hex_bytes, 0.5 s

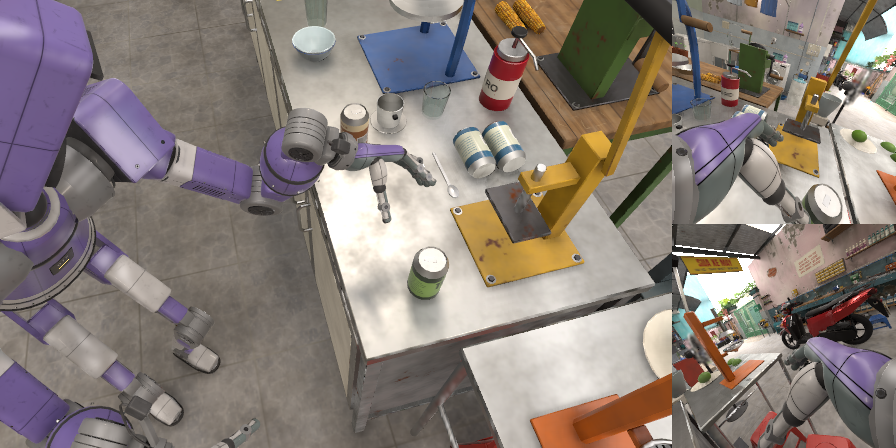R -91 729 80, 77 50 39, 52 -14 -84, 96, tips 15 -12 123, 21 106 124, 4 106 125, -13 107 122. L 130 692 508, 51 67 -53, -72 0 -70, 96, tips 15 12 123, 21 -105 124, 4 -106 126, -12 -107 122. Camera 1694, 0 84 55, 100 0 0

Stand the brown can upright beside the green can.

8037FD8068008008000008008008008008008008008008008008008005025F74429EF7855EC000800800800800800800800800800800800800
